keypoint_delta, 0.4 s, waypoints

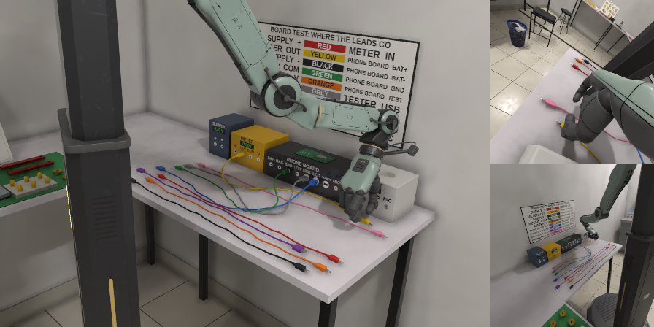R 332 610 1141, 11 99 -1, -70 7 -71, 18, tips 22 30 129, 23 82 130, 8 53 89, -13 49 80. Base. Camera 643, 1 38 93, 100 -3 0

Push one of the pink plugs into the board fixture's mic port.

R506508494497500496503500503t500501500i500499500m500500499r500500500 B500500500
